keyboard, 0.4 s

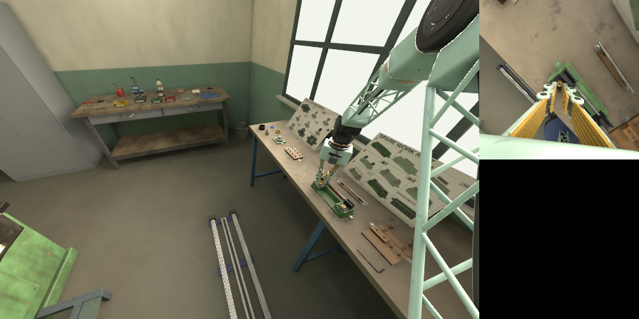R 456 652 616, 0 100 0, 87 0 -50, 15. Base. Camera 728, 0 63 78, 100 0 0

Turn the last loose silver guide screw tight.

> x15
